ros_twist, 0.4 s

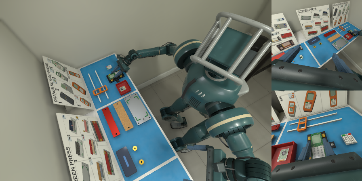R 514 -418 36, 81 20 -54, 25 -97 1, 40. L 279 322 332, 71 -35 -62, -49 -87 -8, 110. Base. Camera 430 344 988, -4 -51 -86, -97 22 -9

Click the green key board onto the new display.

right_twist: {linear: {x: -0.003, y: -0.001, z: -0.013}, angular: {x: 0.00, y: 0.00, z: 0.00}}
right_gripper: {position: 0.028}
left_twist: {linear: {x: 0.000, y: 0.000, z: 0.000}, angular: {x: 0.00, y: 0.00, z: 0.00}}
left_gripper: {position: 0.110}
cmd_vel: {linear: {x: 0.000, y: 0.000}, angular: {z: 0.000}}
